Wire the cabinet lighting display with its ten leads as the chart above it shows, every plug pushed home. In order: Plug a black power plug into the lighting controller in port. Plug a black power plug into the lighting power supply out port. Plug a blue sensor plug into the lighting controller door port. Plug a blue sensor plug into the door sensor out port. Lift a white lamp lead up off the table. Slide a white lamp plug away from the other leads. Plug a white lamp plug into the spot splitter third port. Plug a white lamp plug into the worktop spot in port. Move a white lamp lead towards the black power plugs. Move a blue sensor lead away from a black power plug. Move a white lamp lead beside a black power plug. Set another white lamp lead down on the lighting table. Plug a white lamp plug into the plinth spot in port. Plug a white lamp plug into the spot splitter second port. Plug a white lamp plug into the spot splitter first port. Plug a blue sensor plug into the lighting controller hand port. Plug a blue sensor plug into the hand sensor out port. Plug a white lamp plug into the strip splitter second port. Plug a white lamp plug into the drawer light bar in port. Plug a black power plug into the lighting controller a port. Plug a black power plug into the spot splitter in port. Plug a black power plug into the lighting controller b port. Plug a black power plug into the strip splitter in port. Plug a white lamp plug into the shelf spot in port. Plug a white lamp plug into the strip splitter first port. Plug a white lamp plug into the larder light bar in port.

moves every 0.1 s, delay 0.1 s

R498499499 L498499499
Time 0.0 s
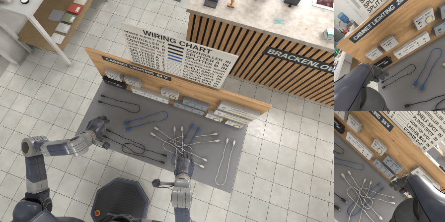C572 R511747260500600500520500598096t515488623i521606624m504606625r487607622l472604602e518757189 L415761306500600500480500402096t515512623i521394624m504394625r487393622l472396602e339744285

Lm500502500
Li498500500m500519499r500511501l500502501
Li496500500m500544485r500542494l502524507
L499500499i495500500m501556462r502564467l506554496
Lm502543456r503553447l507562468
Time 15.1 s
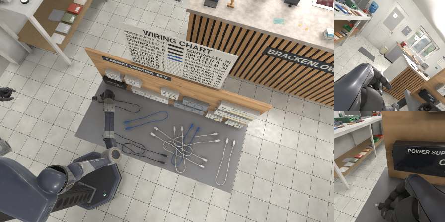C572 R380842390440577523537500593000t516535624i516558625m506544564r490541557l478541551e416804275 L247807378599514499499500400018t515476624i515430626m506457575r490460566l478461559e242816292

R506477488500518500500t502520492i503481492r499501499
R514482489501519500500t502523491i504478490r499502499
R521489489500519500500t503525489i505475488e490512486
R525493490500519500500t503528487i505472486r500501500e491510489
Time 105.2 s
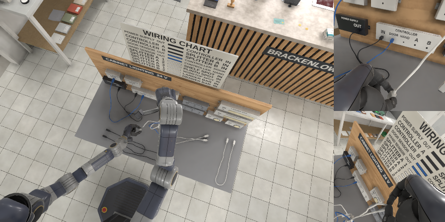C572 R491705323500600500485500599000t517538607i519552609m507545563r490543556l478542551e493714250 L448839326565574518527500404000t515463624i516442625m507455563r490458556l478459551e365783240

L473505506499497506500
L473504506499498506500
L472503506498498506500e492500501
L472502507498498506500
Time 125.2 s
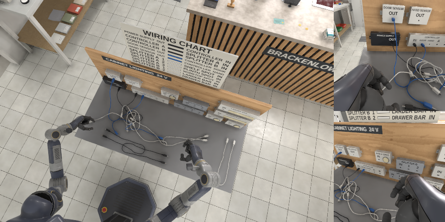C572 R518776279436574519529500596018t517524606i517571608m507543575r490540566l479539559e512798207 L376822331564576491486500401018t515476624i515430625m506456574r490460566l479461559e338817239

R520524466505509515500e486526467 L499499499500500500500
R520525466506509515500
R520525466506509514500 L500500499
R520525467506509514500
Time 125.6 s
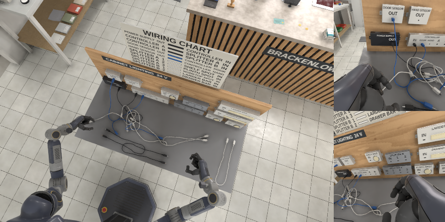C572 R527786264425556535542500591018t517524606i517571608m507543575r490540566l479539559e504809194 L376822331564576491486500401018t515476624i515430625m506456574r490460566l479461559e338817239

R520525466506509514500
R520525466507509513500
R519525466508509513500
R518525466508508512500
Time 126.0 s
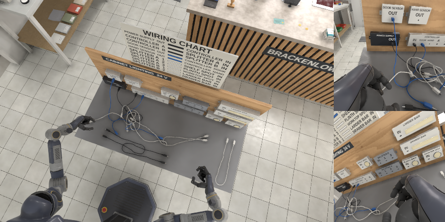C572 R535796250421535551555500584018t517524606i517571608m507543575r490540566l479539559e495815188 L376822331564576491486500401018t515476624i515430625m506456574r490460566l479461559e338817239

R518525468508508511500
R516521472507508510500
R512517477506506508500
R507511485504504505500
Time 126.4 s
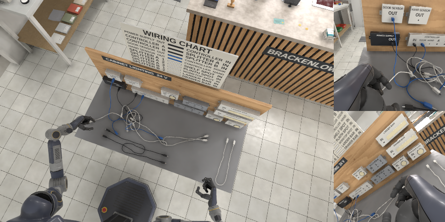C572 R542805239424517563564500577018t517524606i517571608m507543575r490540566l479539559e491818185 L376822331564576491486500401018t515476624i515430625m506456574r490460566l479461559e338817239

hold
R500500499
hold
hold
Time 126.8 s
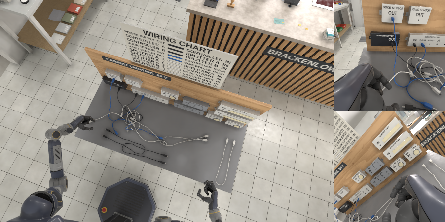C572 R543806237425514564565500576018t517524606i517571608m507543575r490540566l479539559e490818185 L376822331564576491486500401018t515476624i515430625m506456574r490460566l479461559e338817239

R499499499
hold
L498500499
hold
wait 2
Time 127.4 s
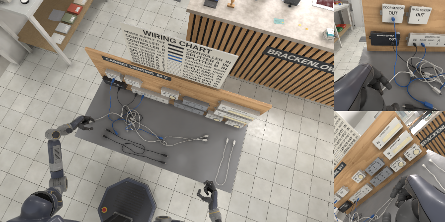C572 R543806237425515564565500576018t517524606i517571608m507543575r490540566l479539559e490818185 L376822331564576491486500401018t515476624i515430625m506456574r490460566l479461559e338817239

B500498500
B501494500
R500499499 B502488500
B504482500
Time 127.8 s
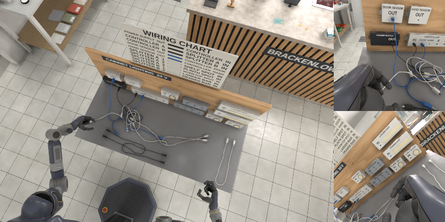C572 R545806237425515564565500576018t517524606i517571608m507543575r490540566l479539559e493818184 L378822330564576491486500401018t515476624i515430625m506456574r490460566l479461559e340817239

B505476500
B506470500
B507464500
B508458500
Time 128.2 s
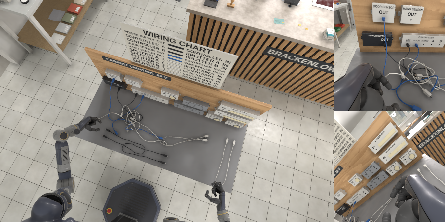C572 R558806235425515564565500576018t517524606i517571608m507543575r490540566l479539559e506818182 L391822328564576491486500401018t515476624i515430625m506456574r490460566l479461559e353817237

B508454500
B509450500
B510446500
B511442500
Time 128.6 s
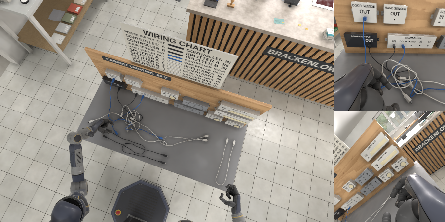C572 R580806231425515564565500576018t517524606i517571608m507543575r490540566l479539559e528818178 L413822324564576491486500401018t515476624i515430625m506456574r490460566l479461559e375817233

B512438500
B513436500
L501499499 B513434500
B512433500
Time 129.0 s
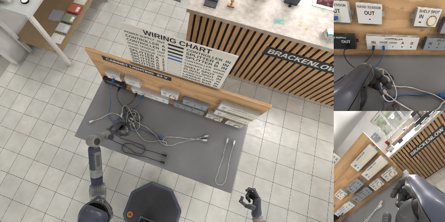C572 R609806226425515564565500576018t517524606i517571608m507543575r490540566l479539559e556818174 L441822320564576491486500401018t515476624i515430625m506456574r490460566l479461559e404817228

B512432500
B513432500
B513432500
B513433500
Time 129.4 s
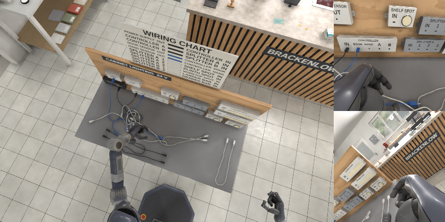C572 R639806221425514564565500576018t517524606i517571608m507543575r490540566l479539559e586818168 L471822314564576491486500401018t515476624i515430625m506456574r490460566l479461559e434817223

B513434500
B512436500
B511439500
B511442500
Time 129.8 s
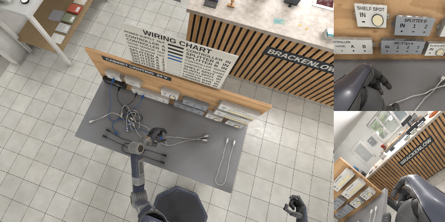C572 R668806216425514564565500576018t517524606i517571608m507543575r490540566l479539559e615818163 L500822310564577491486500401018t515476624i515430625m506456574r490460566l479461559e462817218

B511446500
B510450500
B509454500
B508459501
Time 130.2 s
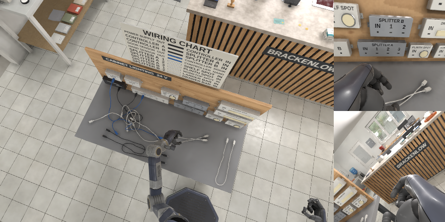C572 R691806213425514564565500576018t517524606i517571608m507543575r490540566l479539559e637818160 L523822306564577491486500401018t515476624i515430625m506456574r490460566l479461559e485817214

B506464501
B505470500
B505476500
B504482500
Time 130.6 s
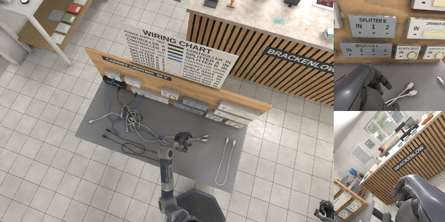C572 R704806210425514564565500576018t517524606i517571608m507543575r490540566l479539559e651818157 L537822303564577492486500401018t515476624i515430625m506456574r490460566l479461559e498817212

B502488500
B501494500
hold
hold
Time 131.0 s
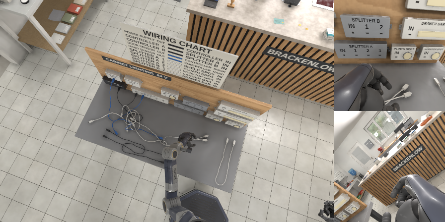C572 R708806210425514564565500576018t517524606i517571608m507543575r490540566l479539559e654818157 L540822303564577492486500401018t515476624i515430625m506456574r490460566l479461559e502817211

hold
hold
hold
L509506501
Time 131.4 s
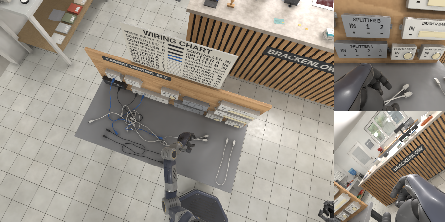C572 R707806210425514564565500576018t517524606i517571608m507543575r490540566l479539559e654818157 L539822303564576491486500401018t515476624i515430625m506456574r490460566l479461559e502817211

L519513504
L528519507
L533523509
L531526508
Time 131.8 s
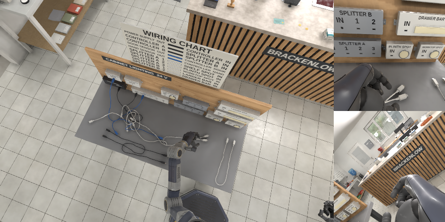C572 R707806210425515564565500576018t517524606i517571608m507543575r490540566l479539559e654818157 L551830306564576491486500401018t515476624i515430625m506456574r490460566l479461559e505818212

L526527506500500500500
L515525503
L505521500
L500511499
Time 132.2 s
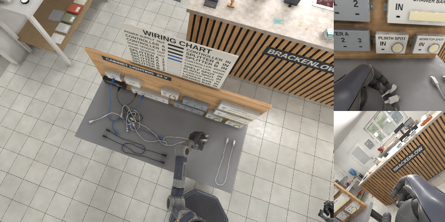C572 R707806210425515564565500576018t517524606i517571608m507543575r490540566l479539559e654818157 L559841308564576491486500401018t515476624i515430625m506456574r490460566l479461559e508819212

L499503499
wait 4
L499499500
hold
hold
hold
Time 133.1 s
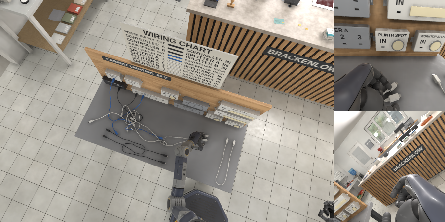C572 R707806210425514564565500576018t517524606i517571608m507543575r490540566l479539559e654818157 L559842308564576491486500401018t515476624i515430625m506456574r490460566l479461559e509819212

L502502502500498500500t500499500i500502500
L505505505500497500500t501492499i501508499m500500498r500500499l500500499
L504507503500497500500t500496500i500505500m500500501r500500501l500500501
L500507501i500504500m500500501r500500501
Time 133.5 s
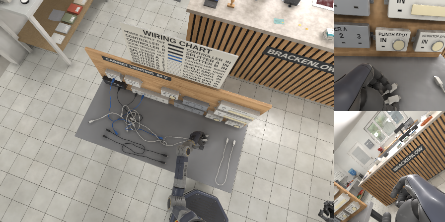C572 R707806210425515564565500576018t517524606i517571608m507543575r490540566l479539559e654818157 L560844310564577493489500401011t516472624i516435625m506457573r490460566l479461559e509819212

L499508499t499498501i499502501r500500501l500500501
L499507499t500494499i501507498m500500499r500500499l500500499
L500508498t501484495i502515495m500500497r500500497l500500497
L500508499t500500501i499497501m500499500r500500499l501500500
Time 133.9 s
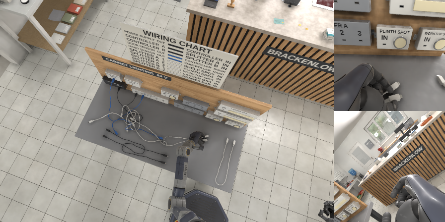C572 R707806210425514564565500576018t517524606i517571608m507543575r490540566l479539559e654818157 L560847310564577494490500401002t516466623i517443623m506457573r490460565l479461559e510820211

L500504500t499504501i498493502m500500501r500500501l500500501
Lt499501500i499496501r500500501l500500501
Lt499502500i500497500r500500501
Lt499497501i500503501
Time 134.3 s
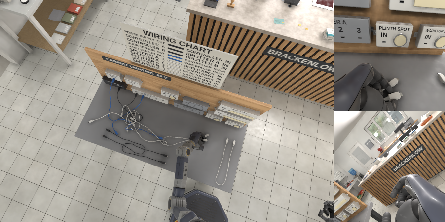C572 R707806210425514564565500576018t517524606i517571608m507543575r490540566l479539559e654818157 L560848310564577493490500401006t516469624i516438625m506456574r490460566l478461559e510820211

Lt499497501i500502501
Lt499496500i500504500
Lt499494500i501507500
Lt499494500
